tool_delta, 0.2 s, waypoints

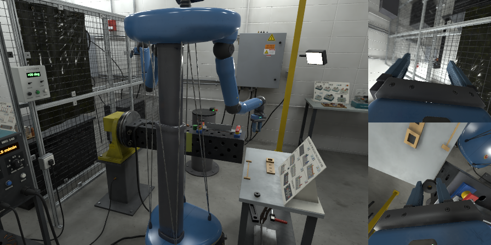R 550 572 1563, 0 100 0, -94 0 -34, 35. L -400 59 1968, -42 42 80, -89 0 -46, 94. Base. Camera 791, 0 31 95, 100 -1 0

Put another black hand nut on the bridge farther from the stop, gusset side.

R445513483500499477465 L500500500 B500500500
